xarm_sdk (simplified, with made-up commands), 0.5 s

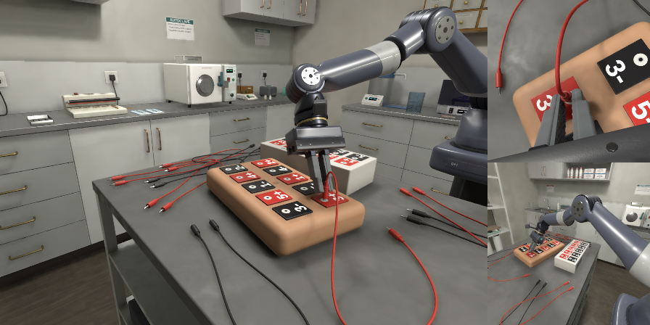R 719 -125 940, 22 49 -84, 92 -40 1, 11. Base. Camera 1168 160 1170, -61 -72 -34, -77 64 2
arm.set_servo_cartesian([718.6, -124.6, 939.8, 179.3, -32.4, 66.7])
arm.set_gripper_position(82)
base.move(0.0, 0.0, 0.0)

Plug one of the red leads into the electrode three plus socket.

arm.set_servo_cartesian([718.1, -123.8, 928.2, 179.4, -31.8, 66.5])
arm.set_gripper_position(3)
base.move(0.1, 0.0, 0.0)
